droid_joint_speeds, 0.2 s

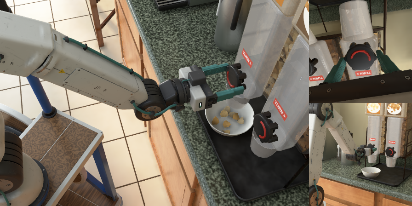R joints -44 6 133 -2 -49 -4, 683 407 1144, 70 71 0, -71 70 -9, 77. Camera 762 -145 1773, -28 51 -81, 88 47 -1

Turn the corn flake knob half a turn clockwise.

[0.00, 0.00, 0.00, 0.01, -0.02, 2.02, 0.50]
